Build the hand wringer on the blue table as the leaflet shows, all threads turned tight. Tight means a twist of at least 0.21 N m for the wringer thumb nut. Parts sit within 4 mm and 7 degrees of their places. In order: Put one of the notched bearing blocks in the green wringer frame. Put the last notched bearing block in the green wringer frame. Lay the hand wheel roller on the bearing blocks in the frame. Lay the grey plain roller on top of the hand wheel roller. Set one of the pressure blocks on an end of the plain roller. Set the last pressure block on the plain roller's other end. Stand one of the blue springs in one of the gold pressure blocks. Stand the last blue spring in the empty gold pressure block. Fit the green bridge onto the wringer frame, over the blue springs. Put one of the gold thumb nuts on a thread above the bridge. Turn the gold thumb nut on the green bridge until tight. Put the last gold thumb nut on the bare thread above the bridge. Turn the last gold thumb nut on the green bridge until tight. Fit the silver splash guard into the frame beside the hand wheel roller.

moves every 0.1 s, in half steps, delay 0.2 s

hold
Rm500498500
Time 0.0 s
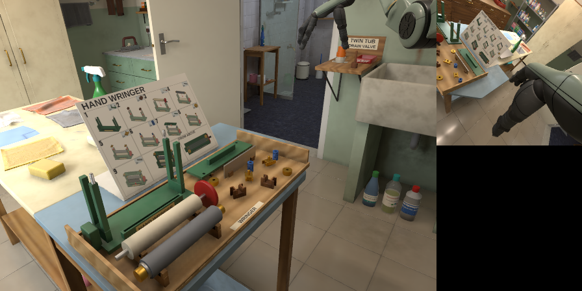C526 R587536508500600500405500530115t519487648i527625649m505626650r484626645e617516427

Ri497500500m500477498r500488501
Ri495500500m501448482r500451492
Ri493500499m502436455r502430465
Rm502453450r503440438
Rm502480464r504472445
hold
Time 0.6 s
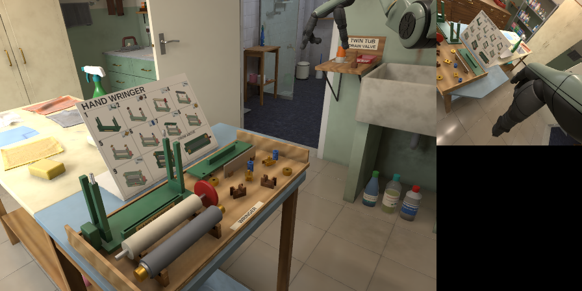C526 R587536508500600500405500530083t519487647i521622650m507558609r485554611e617516427

Rm500498492r500500491
Rm500499494r500500497
B501500503
B502500511
B504500523
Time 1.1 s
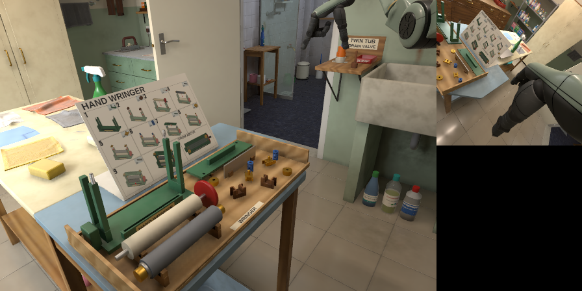C526 R586536508500600500404500530080t520487647i520621650m508552590r487548580e616516427

R494500499 B507500534
B509500543
B511500550
B512501556
R499500498 B512501559
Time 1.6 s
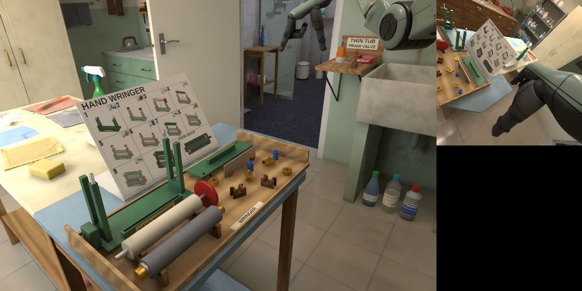C526 R558536501500600500401500516080t520487647i520621650m508552589r487548580e600516424

B512501560
B513501559
B512501557
B511501552
R502498500 B510500545
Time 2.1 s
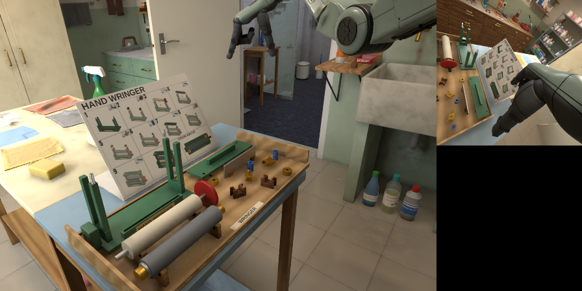C526 R514537480500600500400500493080t520487647i520621650m508552589r487548580e572516415

B508500537
B506500528
B503500517
R504500503
hold
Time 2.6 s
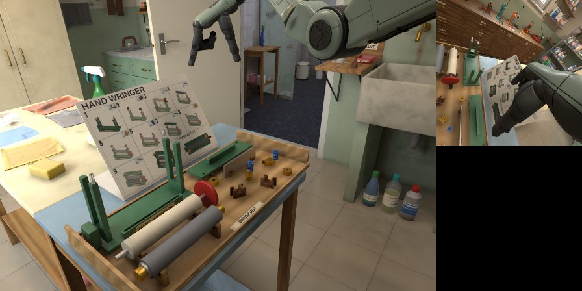C526 R492536464500600500402500481080t520487647i520621650m508552589r487548580e558516407

hold
hold
hold
hold
hold
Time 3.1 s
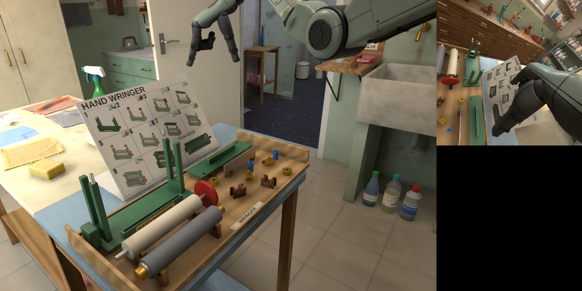C526 R493536465500600500402500481080t520487647i520621650m508552589r487548580e559516408

hold
E490500
E465500
E435500
E413500
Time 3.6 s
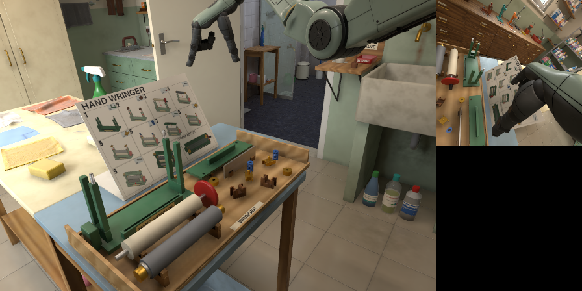C526 R493536465500600500402500481080t520487647i520621650m508552589r487548580e559516408

E412500
E432500
hold
hold
hold
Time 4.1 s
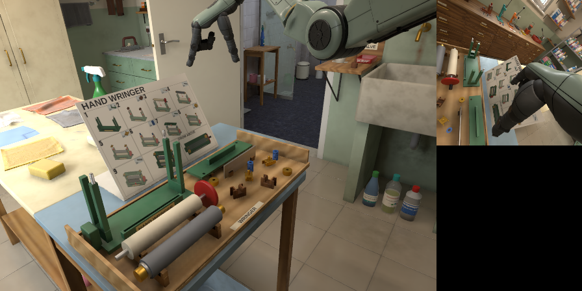C526 R493536465500600500402500481080t520487647i520621650m508552589r487548580e559516408

hold
hold
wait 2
R504500495498504501500t500503501i500497500
R508506487497510502500t500507501i500494500
R518530476495522503500t500510501i500492500
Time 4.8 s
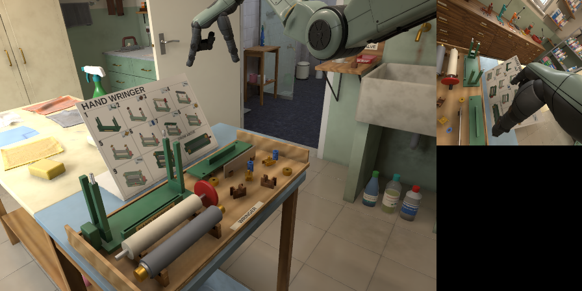C526 R493536465500600499402500482079t520487648i520619650m508552589r487548580e559517407

R526556466491532504500t500511500i500494499
R532574458487538506500t500510500i500493499
R533578455485542507500t500510500i500492500
R534582454485544507500t500510500i500490500
R536584453485546507500t500511500i500489500
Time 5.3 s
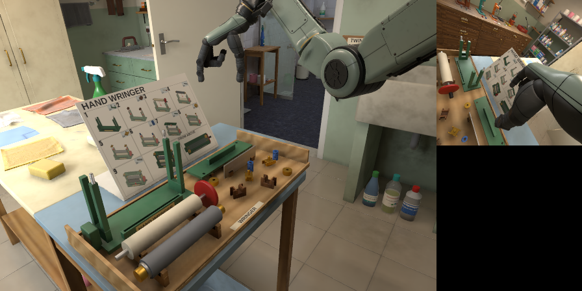C526 R500552455493599491401495513057t520503649i520606650m508552589r487548580e568539394

R537586450485548507500t500511500i500489500
R537584450485548507500t500511500i500489500
R537586450485548507500t500510500i500489500
R537588450485548507500t500509500i500495500
R538590449485548507500t500508500i500495500
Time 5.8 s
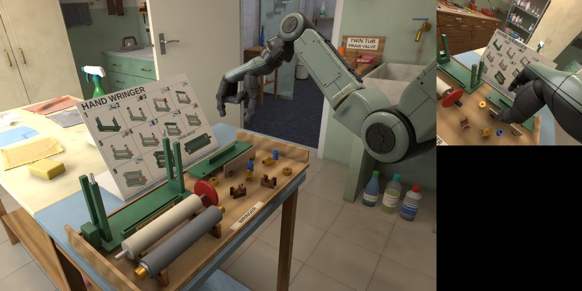C526 R510575441480597483418493557032t520520649i520589650m508552589r487548580e582560367

R539590446485548507500t500507499i500490498m500500499r500500499
R537588447485546507500t500499500i500498500m500501500r499500500
R533578452487542506500t499500500
R523554469491528504500t500500501r500500501
R512532482497516502500t500501500m500500501
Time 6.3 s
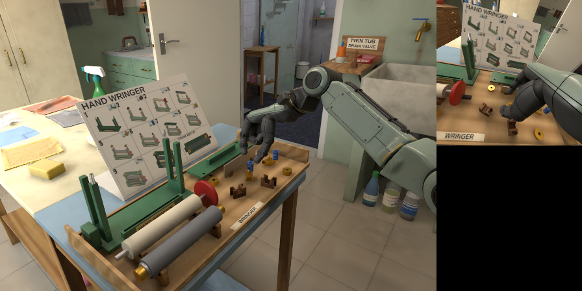C526 R520599427465592482452499587023t519526649i520584650m508553589r486548579e595569338

R505516492498508501500
R502506496
R502502499
hold
hold
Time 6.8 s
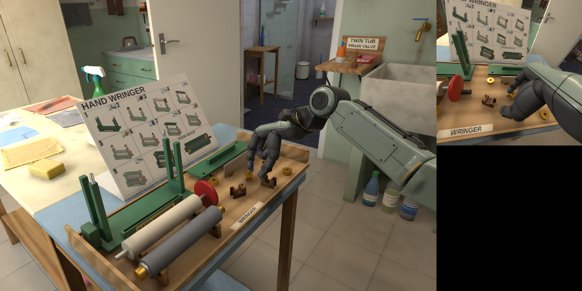C526 R521603424463591483459500591022t519527649i520585650m508552590r487548580e598570333

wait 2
R493506497
R484514494
R474526489
R464534485500498500500
R465538487
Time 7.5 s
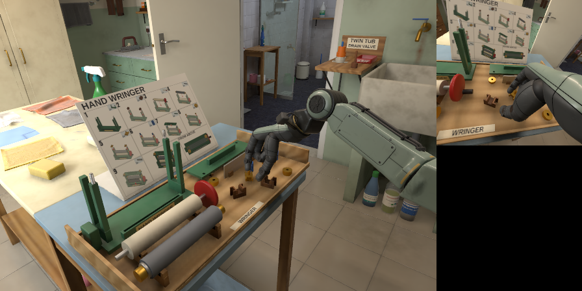C526 R518607423463591483458500591022t519527649i520585650m508552590r487548580e598570333

R475536490
R486528493
R495518496
R500510500
R501506502
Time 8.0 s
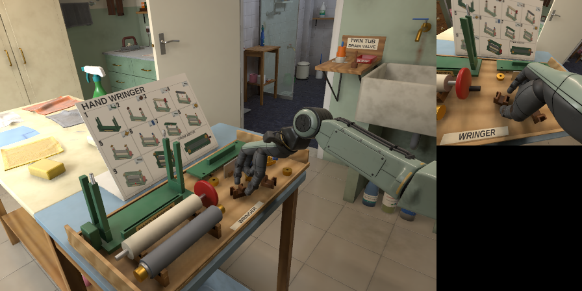C526 R512615421463591482458500591022t519527649i520585650m508552590r487548580e597570333

hold
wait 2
Rt500503500i500496500
Rt500507500i500492500
Rt500510500i501489500
Rt500511500i500494500
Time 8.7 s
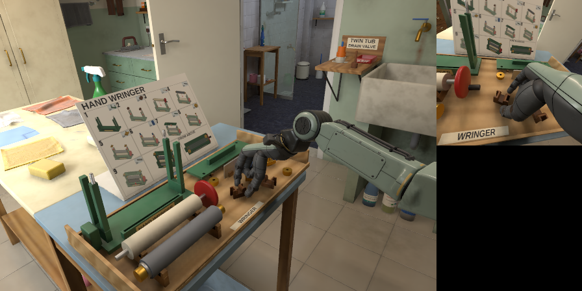C526 R512616421463591483458500591020t519529649i520583650m508552590r487548580e597570333

Rt500504500i501494500
Rt500500499i500496499
Rt501505498i502489497m500500497r500500497
Rt501513496i502485495m500499496r500500496
R500492500t502516495i503485495
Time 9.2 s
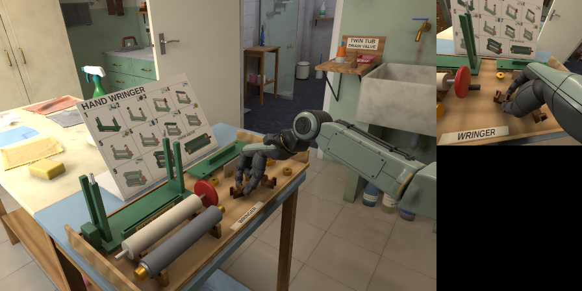C526 R512616421463591483458500591009t519535649i521575650m508552590r487548580e597570333

R501480497500504500500t502517495i502485495m500500496r500500496
R499458498500512500500m500500496
R494432499500520500500m500500496r500500497
R484408498500528500500m500500496r500501497
R470392498500534500500
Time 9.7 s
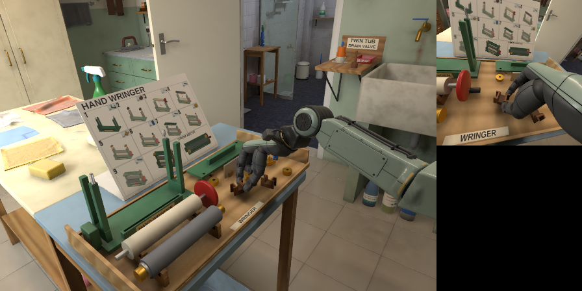C526 R512609421462591485464500593007t519536648i521573650m508552583r487549574e597570333

R453386497500538500500m500500496r500501497
R437392498499538498500
R425404498499542498500m500501497r500501497
R415416498500546500500
R410432497500550500500
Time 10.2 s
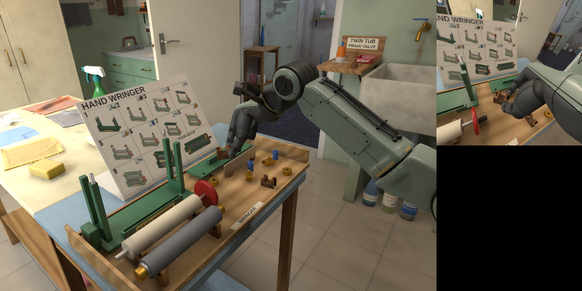C526 R500580421459591499497500600007t519536648i521573650m508552578r487550570e584567342

R411454496499554498500m500501499r500501499
R413472494499556498500
R420486495500554500500
R430498495500548500500
R456512498500532500500
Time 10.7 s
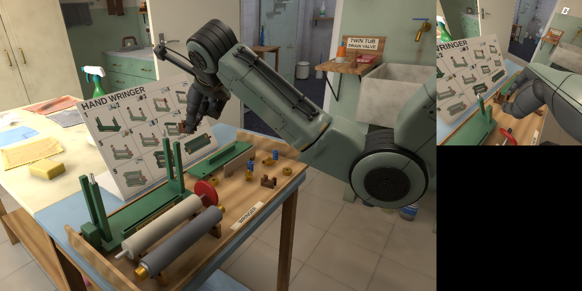C526 R476567421464591519547500588008t519536648i521573650m508554576r487551568e552555349

R480524499500516500500
R496524500
R500516500
R502512499
R500508500
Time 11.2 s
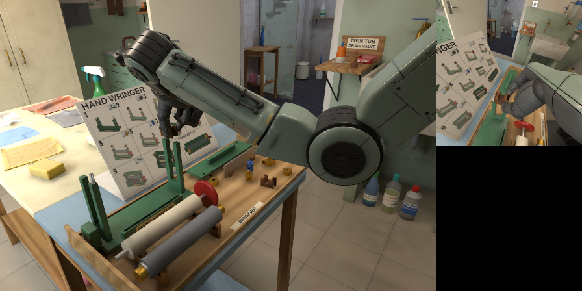C526 R468571421469591526564500576008t519536648i521573650m508554576r487551568e545550350

hold
R500500500
hold
hold
hold
R500502500499504503500
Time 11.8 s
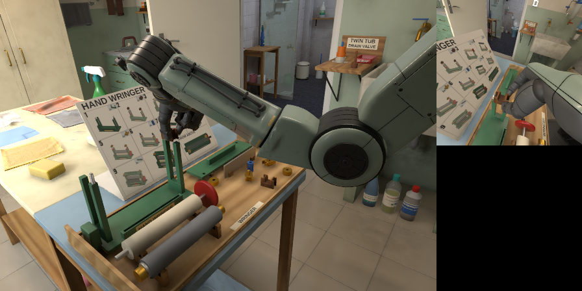C526 R468572420469591526564500577008t519536648i521573650m508554576r487551568e545551350

R502504499500510504500
R502504499499510503500
R500506500499506503500
R500508500
R502508499
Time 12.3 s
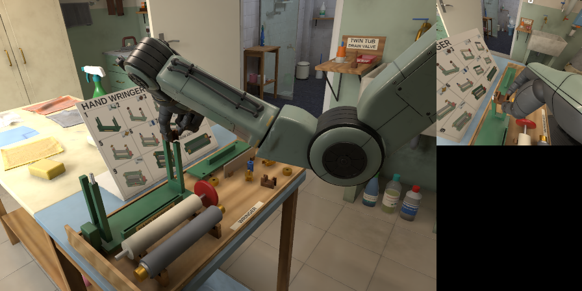C526 R468573420468591528569502573008t519536648i521573650m508554576r487551568e544550350

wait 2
R500500500
hold
R500502500
R500510500
R500522500
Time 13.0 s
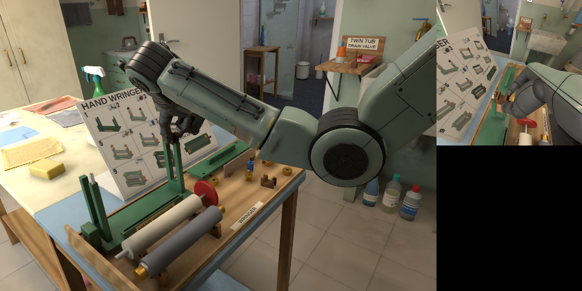C526 R469575420468591528569502573008t519536648i521573650m508554576r487551568e545551350

R500540500
R500554500
R500558500
R500560500
R500560500
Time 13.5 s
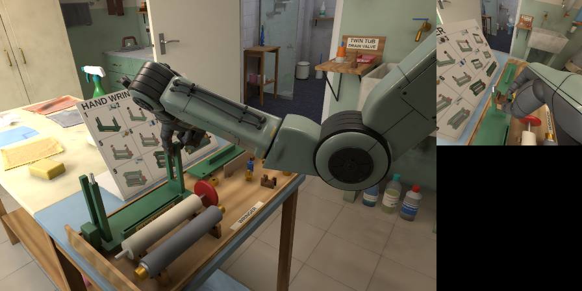C526 R468586421468591528569502573008t519536648i521573650m508554576r487551568e547552349

R500560500
R500556500
R500548500
R500532500t503516496
R500518500
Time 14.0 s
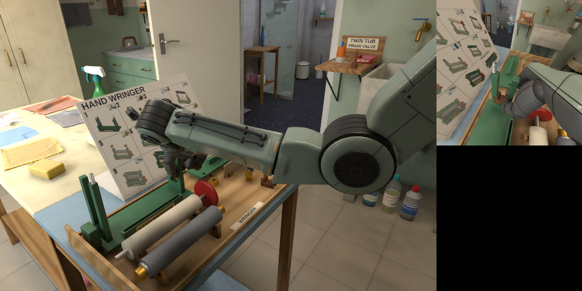C526 R468602421468591528569502573008t519536648i521573650m508554576r487551568e548553348

hold
R500502500
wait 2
Rt503512497i502489497
Rt501504499i501496499
Rt500499500i500501500
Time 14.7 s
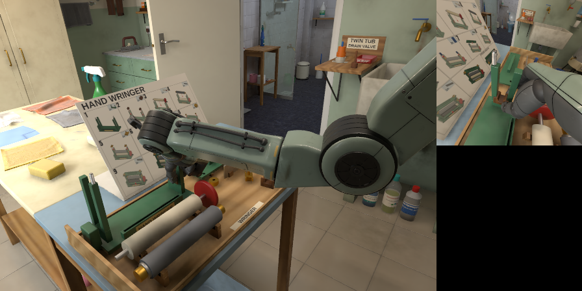C526 R468605421468591528569502573008t519536648i521573650m508554576r487551568e549553348

hold
Rt500499500
Rt500499500i500501500
Rt500497500i499503500
Rt500493500i498508500m500499503r500499503
Rt500493500i498509500m500498505r500497507
Rt500496500i499506500m500499509r500497508
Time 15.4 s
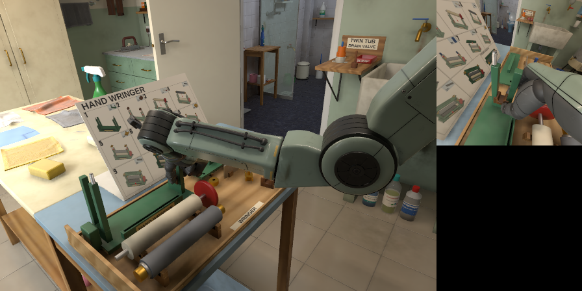C526 R468605421468591528569502573014t519533648i521577650m508554576r487551568e549553348

Rr500498507
Rm500501505r500500505
R500498500m500500503
R500492500m500500503r500500502
R504484500
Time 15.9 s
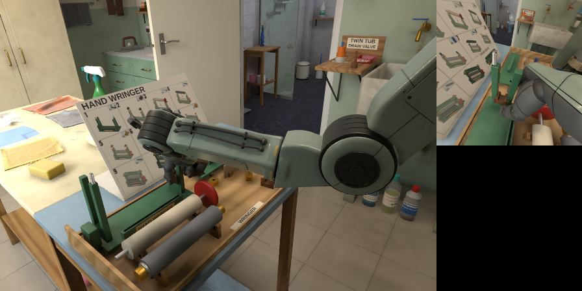C526 R468605421468591528569502573022t519527648i520585650m508553586r487548578e549553348

R520478494m500500502r500500501
R540476488500498500500
R565476482503496501500
R581476478503496501500
R591476475501496502500
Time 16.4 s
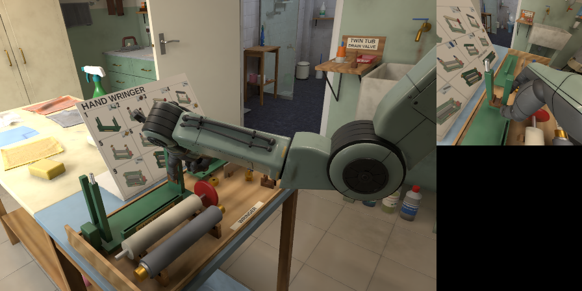C526 R474599419467590528568502573022t519527648i520585650m508552589r487548580e557559345

R597474473502496503500
R604472473504496502500
R614468474503494501500
R620464475503494501500
R621460484504494502500
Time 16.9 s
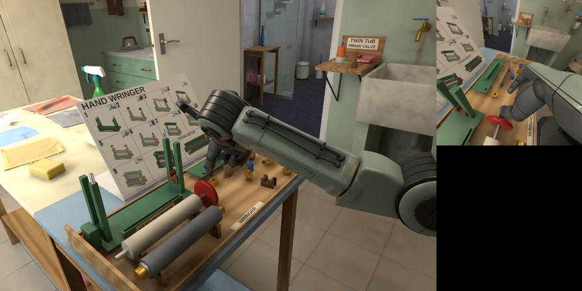C526 R501592412464589528564502577022t519527648i520585650m508552589r487548580e583568336

R618454498504494502500
R610448515503496501500
R599450531503496501500
R579472542504494502500
R562508543504494502500
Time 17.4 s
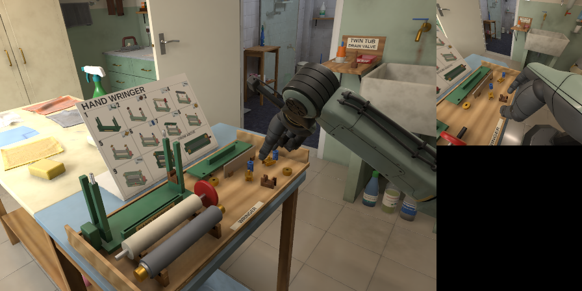C526 R533579411460587528559501580022t519527648i520585650m508552589r487548580e605570325

R543560534504494502500
R527596523504496502500
R515604512506496501500
R507592503504496502500
R502566499
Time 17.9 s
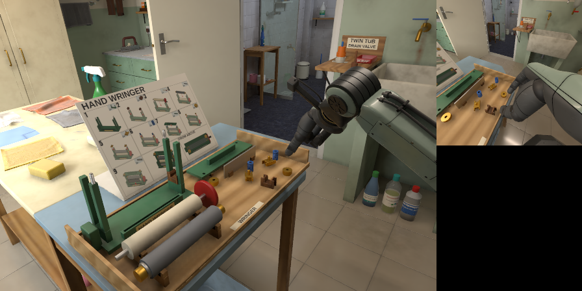C526 R546591420456586527554501584022t519527648i520585650m508552589r487548580e613568314

R500538500
R498518501503500501500
R500508500
R502504499500500500500
hold
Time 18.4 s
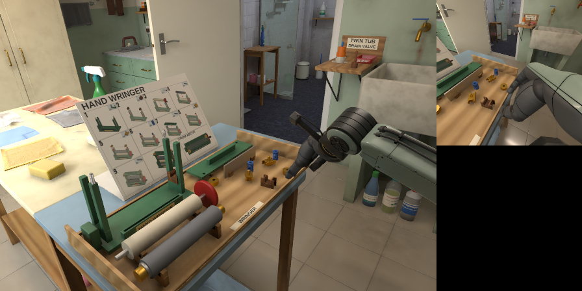C526 R546603420455585528553500585022t519527648i520585650m508552589r487548580e615567312

hold
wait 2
R492504505499500498500
R480512510498500497500
R465524520496500493500
R455534527495500492500
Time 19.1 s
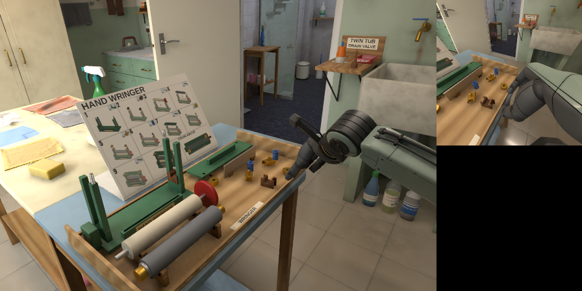C526 R545604421456585528553500585022t519527648i520585650m508552589r487548580e613568314

R455536527496500493500
R465534520496500493500
R480526510
R493518504
R500512500
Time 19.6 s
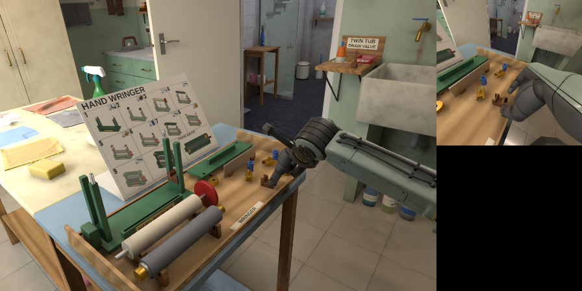C526 R535613427461589524553500585022t519527648i520585650m508552589r487548580e604570324

hold
R500502500
hold
hold
hold
